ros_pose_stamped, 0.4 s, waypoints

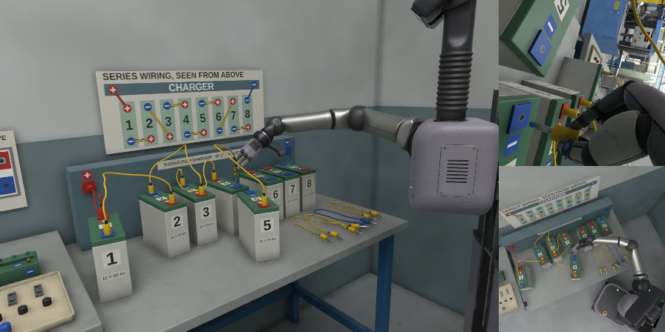R 648 -157 231, 70 3 -71, -3 100 1, 4, tips 13 26 104, 14 49 106, 6 38 52, -8 36 47. Base. Camera 244 927 503, 31 -92 -22, -95 -31 -4
pose: {position: {x: 0.6481, y: -0.1574, z: 0.2306}, orientation: {x: -0.013, y: 0.925, z: 0.009, w: 0.380}}
gripper: {position: 0.0044}
thumb: {thumb_x: 0.0132, thumb_y: 0.0262, thumb_z: 0.1045}
index: {index_x: 0.0137, index_y: 0.0488, index_z: 0.1055}
middle: {middle_x: 0.0056, middle_y: 0.0378, middle_z: 0.0524}
ring: {ring_x: -0.0082, ring_y: 0.0359, ring_z: 0.0470}
base: {forward: 0.0000, left: 0.0000, turn_left: 0.000}

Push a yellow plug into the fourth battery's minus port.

pose: {position: {x: 0.6487, y: -0.1578, z: 0.2288}, orientation: {x: -0.012, y: 0.924, z: 0.008, w: 0.381}}
gripper: {position: 0.0000}
thumb: {thumb_x: 0.0147, thumb_y: 0.0420, thumb_z: 0.0996}
index: {index_x: 0.0161, index_y: 0.0330, index_z: 0.0994}
middle: {middle_x: 0.0056, middle_y: 0.0378, middle_z: 0.0531}
ring: {ring_x: -0.0082, ring_y: 0.0350, ring_z: 0.0478}
base: {forward: -0.0001, left: -0.0003, turn_left: 0.000}
